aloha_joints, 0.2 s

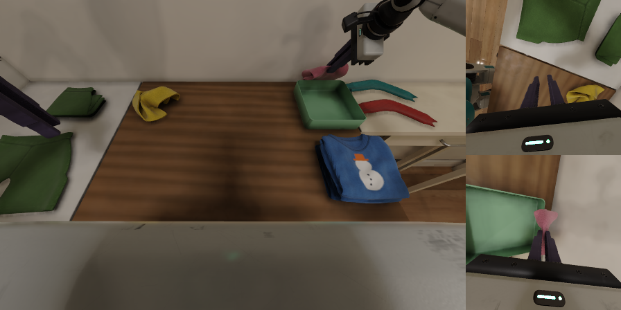R joints 96 47 -90 73 78 -67 -61, 685 -344 123, 52 -1 -86, 86 0 52, 8. L joints 91 79 -63 114 100 -113 -23, 363 391 174, 4 0 -100, 87 50 3, 22. Torso joints 269. Base. Head 0 58. Camera 139 0 423, 53 0 -85, 0 -100 0
[1.585, 1.373, -1.107, 1.989, 1.753, -1.976, -0.399, 0.17, 1.674, 0.824, -1.572, 1.274, 1.362, -1.177, -1.073, 0.06, 0.269, 0.000, 0.000, 0.000, 0.002, 1.018]

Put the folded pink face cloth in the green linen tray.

[1.585, 1.373, -1.107, 1.990, 1.753, -1.976, -0.399, 0.17, 1.666, 0.828, -1.574, 1.280, 1.380, -1.208, -1.077, 0.04, 0.269, 0.000, 0.000, 0.000, 0.002, 1.018]
